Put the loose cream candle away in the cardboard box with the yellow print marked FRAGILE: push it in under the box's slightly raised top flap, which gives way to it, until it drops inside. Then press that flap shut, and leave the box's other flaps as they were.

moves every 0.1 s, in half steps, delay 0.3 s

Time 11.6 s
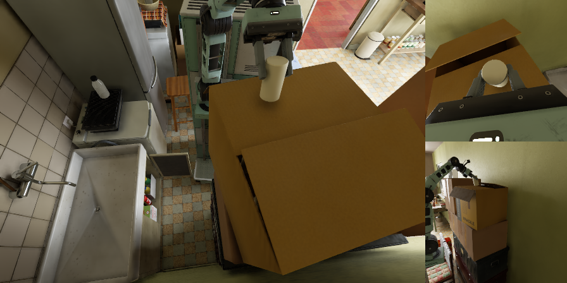C560 R539570329513552415401504488045e509597438

R494508462479504492500
R499506476485502495500
R500502489490502498500
hold
hold
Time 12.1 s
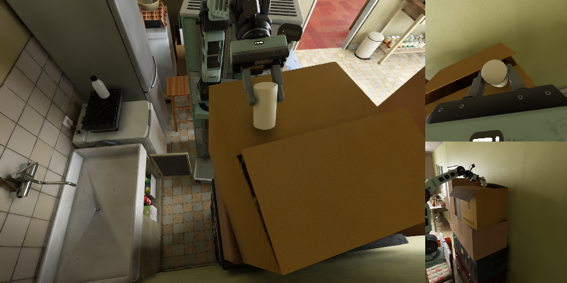C560 R533573313511528405401511491045e508597442

hold
hold
R503498494
R503498486
R502498479
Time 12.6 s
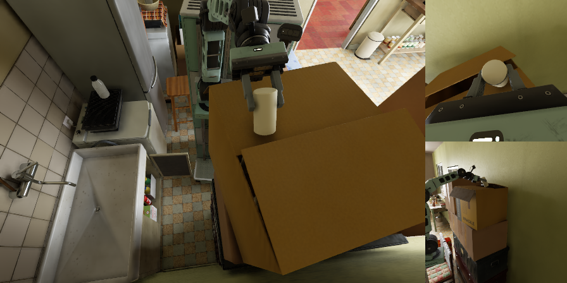C560 R533573311511524403401512492045e508597443

R499498473
R498498466500498500500
R496498457
R493498454
R490500452
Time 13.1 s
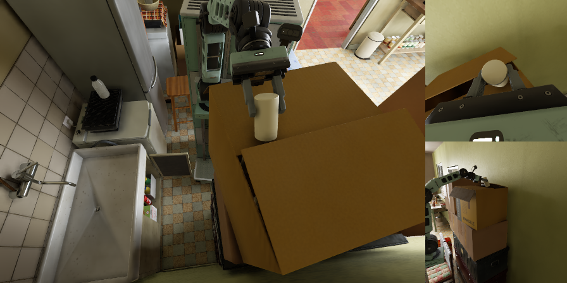C560 R533573307511524403401512492045e508597438

R489506453
R490512457497498500500
R494516467
R495522472
R499526476503502503500
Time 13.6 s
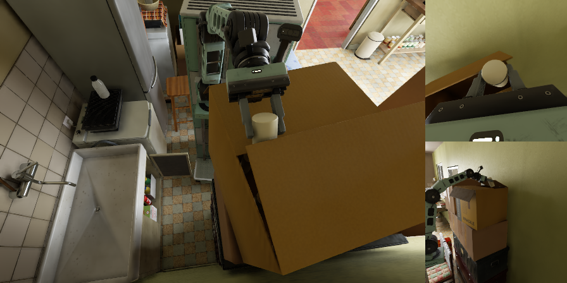C560 R530574295512524404401512491045e508598426

R505522482
R507514490
hold
R507504502501500501500
hold
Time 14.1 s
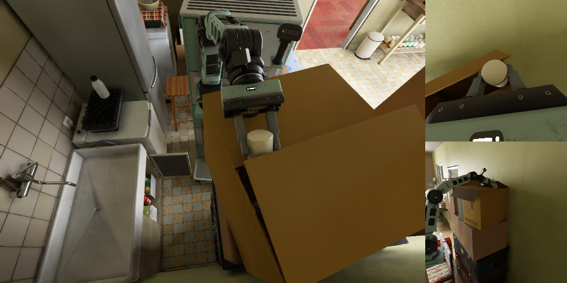C560 R528578288513523403401511490045e508599422

R507502502
R507494502501498501500
R506484503501496501500
R506474500501494501500
R507470499501494501500
